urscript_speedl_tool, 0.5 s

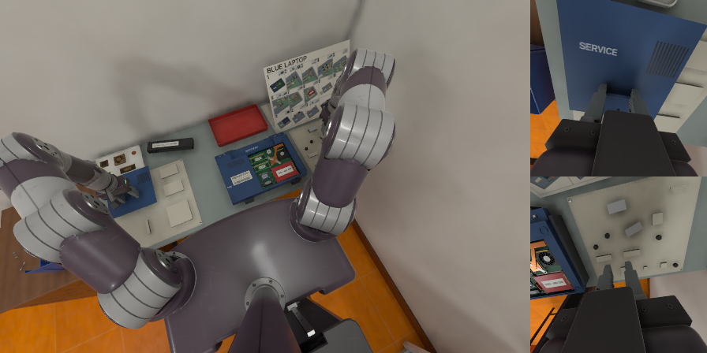R 262 728 538, 0 100 0, 92 0 40, 24. L -540 803 268, 0 100 0, 92 0 40, 43. Base. Camera 866, 0 91 40, 100 0 0

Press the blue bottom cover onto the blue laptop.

speedl(in_tool([0.000, 0.001, 0.000, 0.00, 0.00, 0.00]), a=5) # right
rq_move(191) # right
speedl(in_tool([-0.038, 0.214, -0.031, 0.00, 0.00, 0.00]), a=5) # left
rq_move(165) # left
set_base([0.000, 0.000, 0.000])
